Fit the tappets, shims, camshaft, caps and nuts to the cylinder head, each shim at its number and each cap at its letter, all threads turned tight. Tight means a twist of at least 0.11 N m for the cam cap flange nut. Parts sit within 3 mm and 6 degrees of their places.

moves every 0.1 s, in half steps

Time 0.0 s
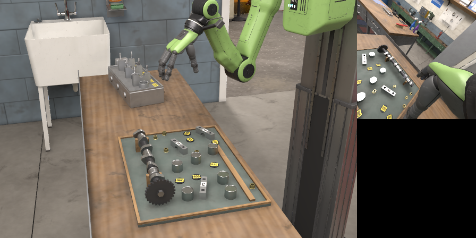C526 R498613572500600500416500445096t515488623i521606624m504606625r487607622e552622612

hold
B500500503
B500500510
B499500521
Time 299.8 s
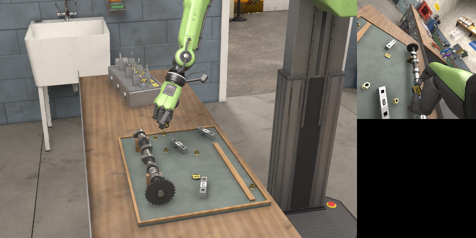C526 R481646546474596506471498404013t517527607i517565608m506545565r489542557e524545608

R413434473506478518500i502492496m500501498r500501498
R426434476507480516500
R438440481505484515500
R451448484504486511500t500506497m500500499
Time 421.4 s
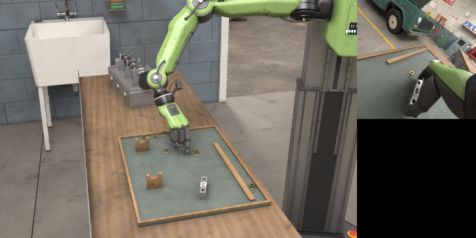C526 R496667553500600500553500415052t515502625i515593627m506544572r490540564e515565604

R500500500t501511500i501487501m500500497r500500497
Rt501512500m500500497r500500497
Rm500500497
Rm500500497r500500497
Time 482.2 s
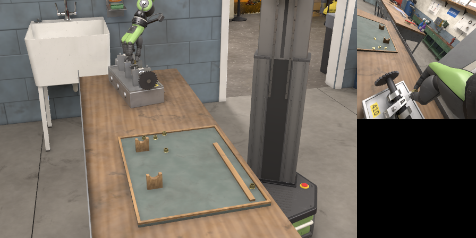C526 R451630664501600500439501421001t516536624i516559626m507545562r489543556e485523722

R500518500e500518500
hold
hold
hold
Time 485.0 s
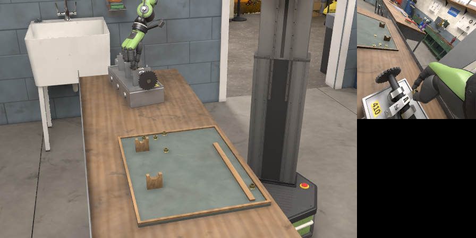C526 R451635664501600500439501421000t509536625i521556626m506544568r489542562e485528722

Rt509508497i497494497
Ri498493498
Rt507509497m500500501
Rt504500500i498501500
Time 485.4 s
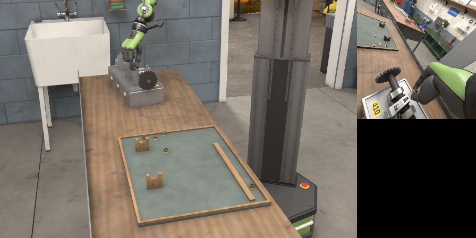C526 R451635663501600500439501421001t515535624i517559626m507544569r489542562e485528722

Rt503497500i498504500
Rt501496500i498505500
Rt497497499i502503499
Rt492500500i507500500
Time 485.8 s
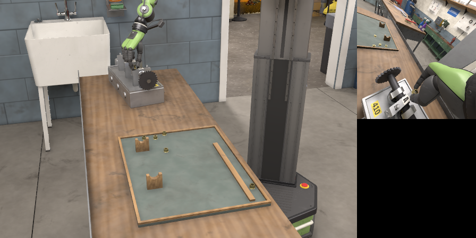C526 R451635663501600500439501421007t515532624i517563626m507544569r489542562e485528722

Rt489504500i511497500
Rt490506500i510495500
Rt495507499i504494499
Rt502508499i499492498
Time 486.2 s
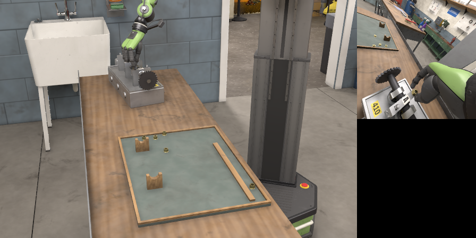C526 R451635664501600500439501421000t504536624i527558626m507544569r489542562e485528722

Rt506509499i495491498
Rt509507500
Ri497496499
Rt508505499
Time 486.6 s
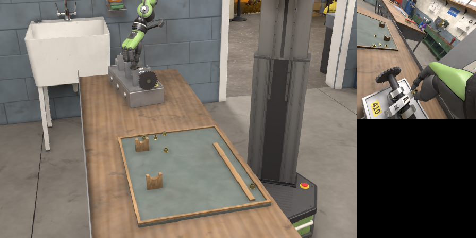C526 R451635664501600500439501421000t507538625i523554625m507544569r489542562e485528722

Rt508506498i497496498
R500500500t509507498i497496498
Rt509507498i496495498
Rt509508497i496494497
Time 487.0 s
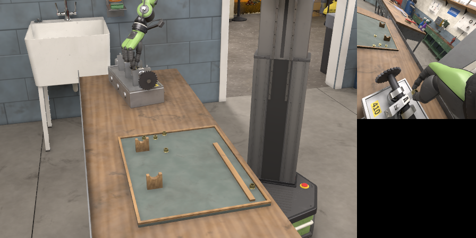C526 R451635664501600500439501421000t510536625i520557626m507544569r489542562e485528722

Rt508508497i496493498
Rt507509497
Rt504500500i499500500
Rt503498500i500503500
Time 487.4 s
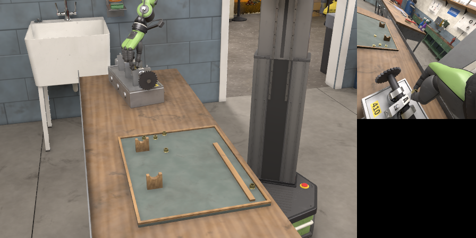C526 R451635663501600500439501421002t515535625i516559626m507544569r489542562e485528722

Rt502496499i499505499
Rt499497499i500504499
Rt494498500i505502500
Rt490502500i510498500
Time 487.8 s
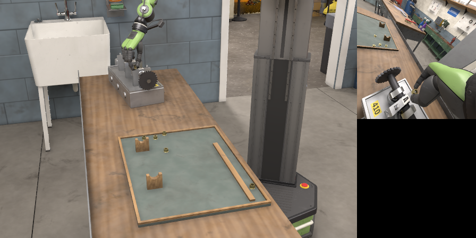C526 R451635664501600500439501421007t515531624i517563625m507544569r489542562e485528722

Rt488505500i511495500
Rt493507500i507494500
Rt500508499i501493499
Rt505509499i496491498
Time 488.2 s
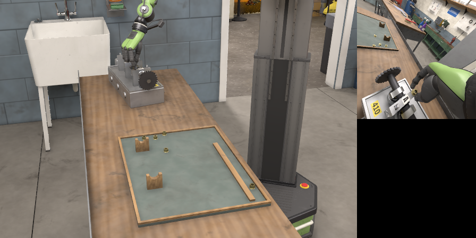C526 R451635664501600500439501421000t505538624i526556625m507544569r489542562e485528722

Rt507509499i495491498
Rt508506500i497495499
Rt508505499i497496498
Ri497496498
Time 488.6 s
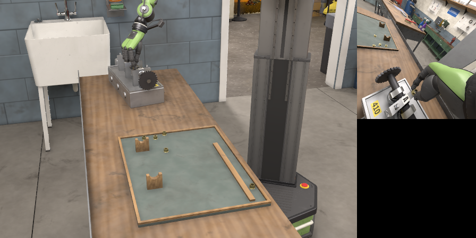C526 R451635664501600500439501421000t507538625i523555625m507544569r489542562e485528722

Rt508506498i496496498
Rt509506498
Ri496494498
Rt509508497
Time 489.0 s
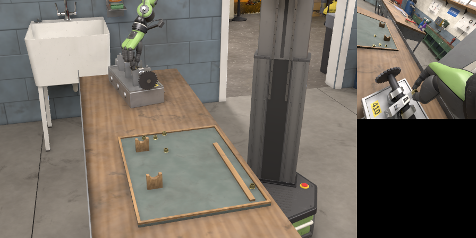C526 R451635664501600500439501421000t511536625i519558626m507544569r489542562e485528722

Ri497493497
Rt507509497
Rt504499500i499502500
Rt503496500i500504500
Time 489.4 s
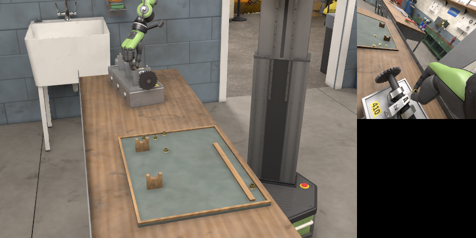C526 R451635664501600500439501421003t516534625i516560626m507544569r489542562e485528722

Rt501496500i499504500
Rt496497500i503503500
Rt491501500i508500500
Rt488504500i511496500
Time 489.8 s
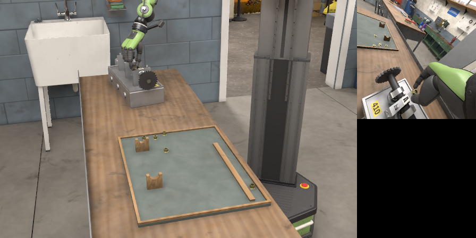C526 R451635664501600500439501421007t510532625i521563626m507544569r489542562e485528722

Rt491506500i509494500
Rt497507499i503493499
Rt504509499i498492499
Rt507509499i495491498
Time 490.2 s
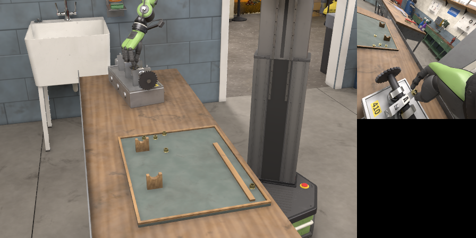C526 R451635664501600500439501421000t505539624i525554625m507544569r489542562e485528722

Rt508506499i496494498
Ri497496498
Rt508505499i497496498
Rt508506498i497496498
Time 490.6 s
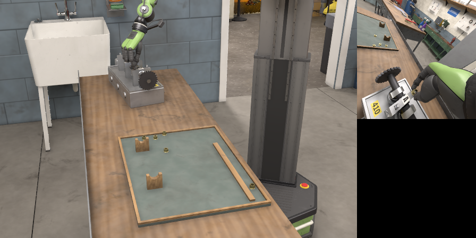C526 R451635664501600500439501421000t507538625i523556625m507544569r489542562e485528722

Rt508506498i496495498
Rt509507498
Rt509507497i497494497
Rt508508497i497493497
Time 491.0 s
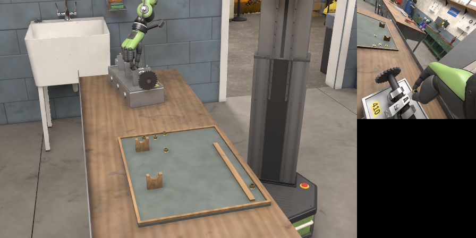C526 R451635664501600500439501421000t512536624i518558626m507544569r489542562e485528722

Rt507509497
Rt504500500i498501500
Rt503497500i499503500
Rt502496500i499504500
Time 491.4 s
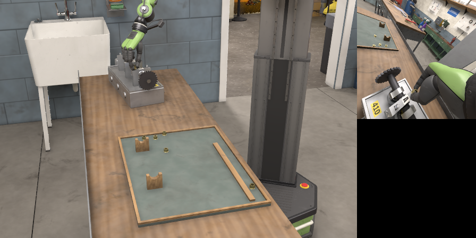C526 R451635664501600500439501421004t516534624i515561626m507544569r489542562e485528722

Rt498497500i501503500
Rt493499500i507501500
Rt489503500i511498500
Rt489505500i511495500
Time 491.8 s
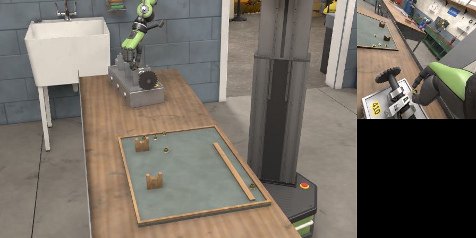C526 R451635664501600500439501421005t508533625i524562626m507544569r489542562e485528722

Rt494507500i505494500
Rt501508499i499492499
Rt506509499i495491498
Rt507509498i495491497
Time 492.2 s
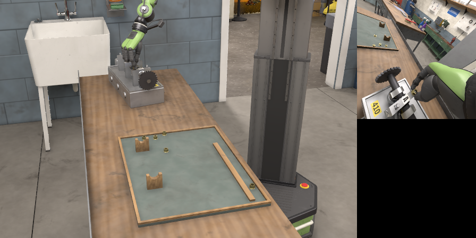C526 R451635664501600500439501421000t506539624i524554625m507544569r489542562e485528722

Rt508505499i497496498
hold
Rt508505499i497496499
Rt509506498i497495498
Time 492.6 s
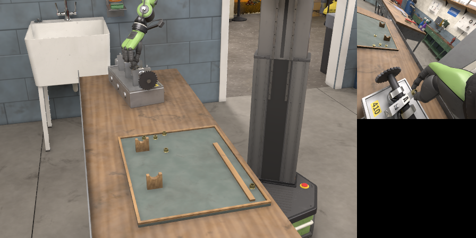C526 R451635664501600500439501421000t507538624i523556625m507544569r489542562e485528722

Rt509506498i496495498
Rt509507497i496494497
Ri496493497
Rt508509497
